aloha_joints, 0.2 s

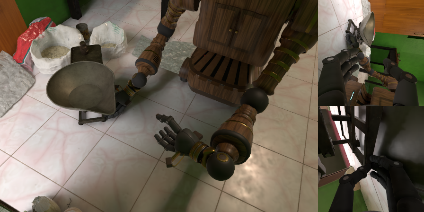R joints -25 22 102 -29 -35 -116, 457 -443 30, 74 -38 -55, -48 26 -83, 0, tips 0 -8 144, 23 6 145, 0 6 147, -23 3 146. L joints 41 -11 62 71 -106 101, 586 -85 330, -32 -92 -22, -7 -21 98, 59, tips 0 39 145, 23 -38 146, 0 -37 147, -23 -38 146. Torso joints 68. Camera 986 84 967, -58 -26 -77, -46 89 4
[0.707, -0.198, 1.089, 1.248, -1.847, 1.759, 0.47, 0.000, 0.039, 0.145, 0.023, -0.038, 0.146, 0.000, -0.037, 0.147, -0.023, -0.038, 0.146, -0.436, 0.385, 1.788, -0.510, -0.613, -2.029, 0.00, 0.000, -0.008, 0.144, 0.023, 0.006, 0.145, 0.000, 0.006, 0.147, -0.023, 0.003, 0.146, 0.068]

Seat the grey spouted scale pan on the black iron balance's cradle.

[0.709, -0.197, 1.088, 1.248, -1.847, 1.759, 0.47, 0.000, 0.039, 0.145, 0.023, -0.038, 0.146, 0.000, -0.038, 0.147, -0.023, -0.038, 0.146, -0.358, 0.399, 1.718, -0.501, -0.635, -2.019, 0.00, 0.000, -0.003, 0.142, 0.023, 0.002, 0.145, 0.000, -0.001, 0.145, -0.023, 0.002, 0.146, 0.068]
